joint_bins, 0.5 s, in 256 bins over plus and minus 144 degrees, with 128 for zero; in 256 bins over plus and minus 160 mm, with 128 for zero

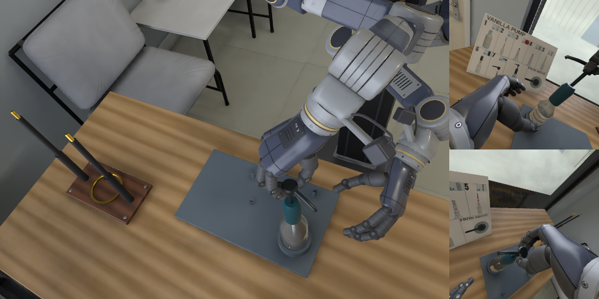R joints -67 90 57 71 -103 -92 42, 530 -13 296, 4 4 -100, 67 -74 0, 18, tips 15 31 124, 24 63 125, 6 64 124, -11 43 56, -22 42 51. L joints -85 57 105 127 5 -68 2, 479 73 163, 46 -73 -50, -85 -53 0, 75, tips 15 -2 124, 21 -92 126, 4 -91 125, -12 -91 122, -28 -93 107. Torso joints 554. Base. Camera 773 108 842, -40 -39 -83, -46 87 -19

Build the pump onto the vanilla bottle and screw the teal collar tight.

129 130 126 127 127 126 127 8 128 128 128 128 128 128 128 128 128 128 128 128 128 128 128 128 128 128 128 128 128 128 199 128 128 128 128 128 128 128 128 128 128 128 128 128 128 128 128 128 128 128
